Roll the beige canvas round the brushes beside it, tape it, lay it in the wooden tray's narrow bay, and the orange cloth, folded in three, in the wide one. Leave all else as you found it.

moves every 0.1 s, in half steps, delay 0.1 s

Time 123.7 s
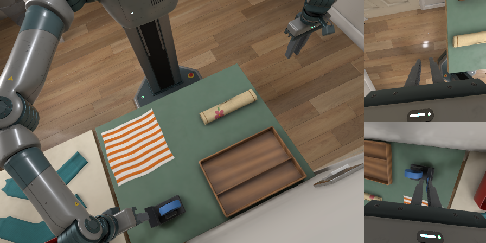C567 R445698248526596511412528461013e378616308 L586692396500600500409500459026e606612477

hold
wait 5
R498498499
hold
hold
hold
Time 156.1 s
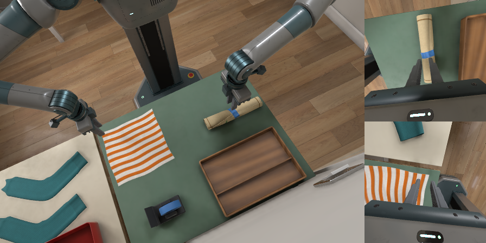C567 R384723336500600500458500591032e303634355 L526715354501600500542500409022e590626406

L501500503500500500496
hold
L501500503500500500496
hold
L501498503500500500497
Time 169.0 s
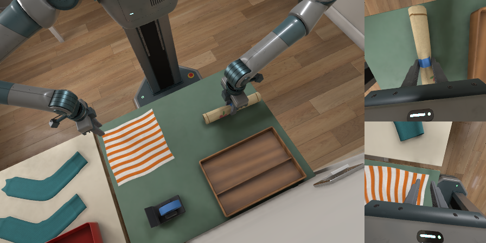C567 R384723336501600500458500591032e303634355 L526727356500600500538500407036e589633407

L504446493
L507434474496500500500
L512440454
L516456434493498496500
L521466418493498496500
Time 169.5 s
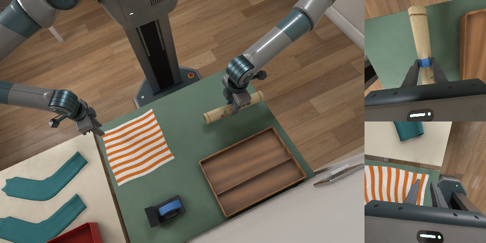C567 R384722336501600500458500591032e303634355 L527719352500600499538499407036e590629406

L523474410491498495500e476480461
L525476406490498497500
L526478404490498497500
L526480404490498497500
L526484404490498494500
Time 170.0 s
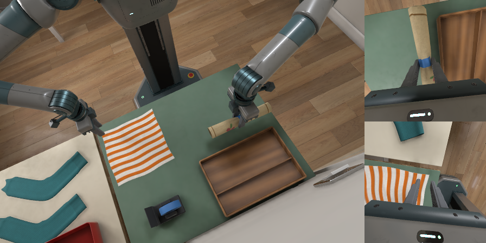C567 R384723336500600500458500591032e303634355 L532714334502600494539494408036e586625400

L526488404490500494500
L526490404489500496500
L526492404490500497500
L526496404490498497500
L524498403489498496504
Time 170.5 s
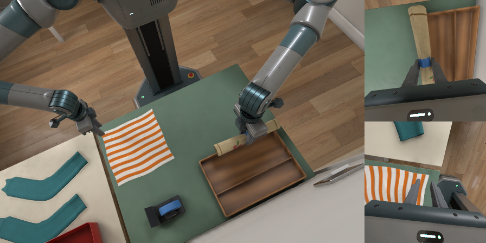C567 R384723336500600500458500591032e303634355 L536712315505599489539488409033e580625393

L526500404490498494500
L526502404490498494504
L526502404489498496504
L524504408490498497504
L518502435492500498504
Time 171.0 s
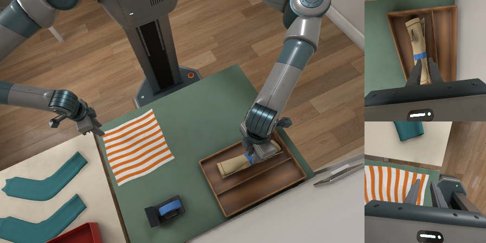C567 R383723336500600500458500591032e303634355 L541713296508598483540482410021e571627384

L510500462495500497504
L505498487497500498504
L503498499498500499504
L501498503498500499504
L501498503500500500504
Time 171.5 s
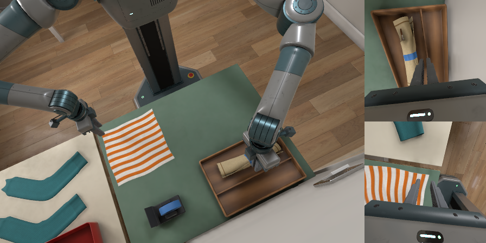C567 R384723336501600500458500591032e303634355 L543713290509598481540479411004e567628380

L501498503500500500504
L509500512502500501490
L533504539507500504500
L557508566514500508500
L575512587518500508500
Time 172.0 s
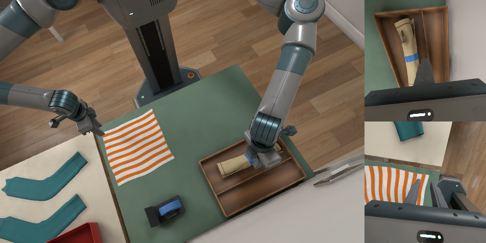C567 R383723335501600500458500591032e303634355 L545714292508598482540481411000e568628381

L580514595520500509500
L581514597522500510500
L578518591520500509500
L565524577517500510500
L548534558512500507500
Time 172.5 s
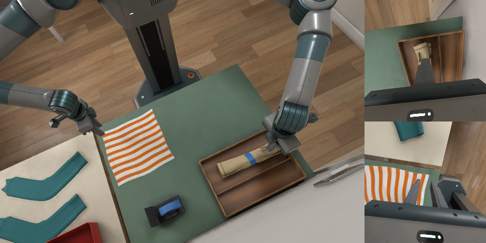C567 R384723336501600500458500591032e303634355 L560717309502600495541495409000e578629392

L530544537
L514548519
L504544509
L497532501
L494518499
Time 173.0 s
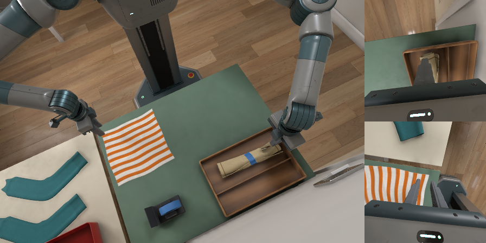C567 R384723336500600500458500591032e303634355 L564725315500600500541500409000e581633395

L490510497
L488502498
L486500497
L486498497
L487498495
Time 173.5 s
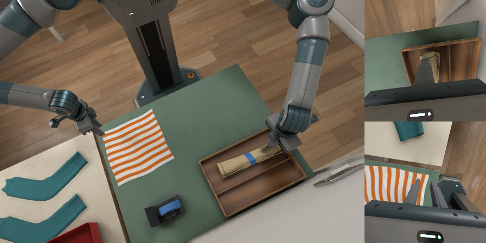C567 R384723336500600500458500591032e303634355 L562727314500600500541500409000e580635394

L487498495
L489498496
hold
hold
hold
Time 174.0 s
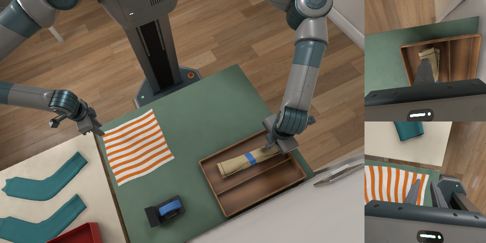C567 R384723336501600500458500591032e303634355 L560727312500600500541500409000e578635393

L499498502
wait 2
L500502504
L499504506
L499506506
L496504503
L493502501
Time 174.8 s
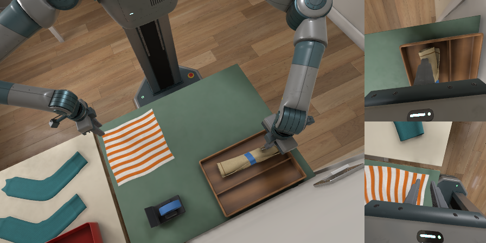C567 R384723336501600500458500591032e303634355 L560728313500600500541500409000e578635393

L491500500
L489498499
L489498499
L492498498
hold
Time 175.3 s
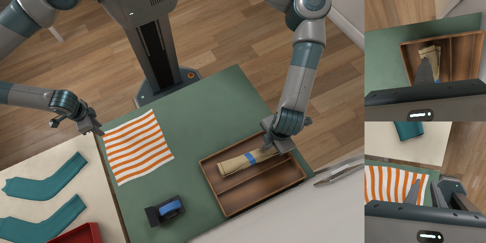C567 R384723336501600500458500591032e303634355 L558728312500600500541500409000e578636392

hold
hold
hold
L506486506
L511478509
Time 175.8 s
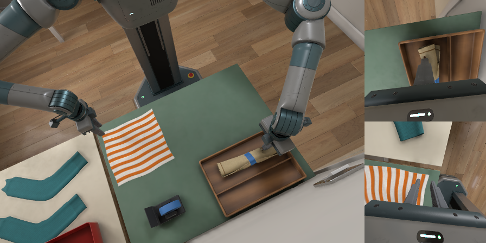C567 R384723336501600500458500591032e303634355 L557728312500600500541500409000e577636392

L528476516
L539484520
L543498522
L538508519
L524516514
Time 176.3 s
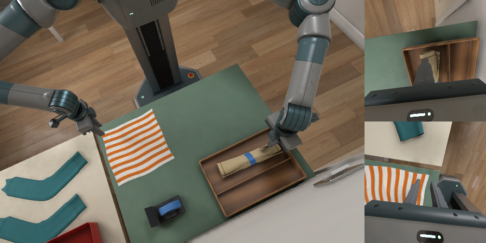C567 R384723336501600500458500591032e303634355 L563725314500600499541499409000e580634395

L511520509
L501518503
L494512499
L490504497
L487500495
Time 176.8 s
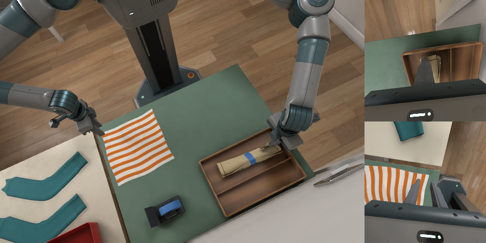C567 R384723336501600500458500591032e303634355 L565729315500600500541500409000e581636396

L486498497
L484498496
L484498496
L484498496
hold
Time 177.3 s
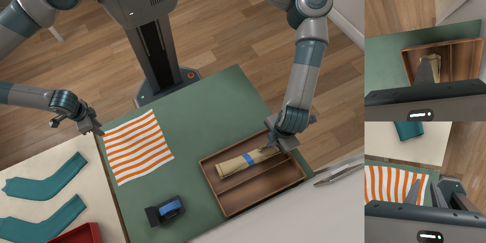C567 R384723336500600500458500591032e303634355 L562729314500600500541500409000e579636394

hold
hold
hold
L503480504
L505466503500504500500
L505460503497518505500
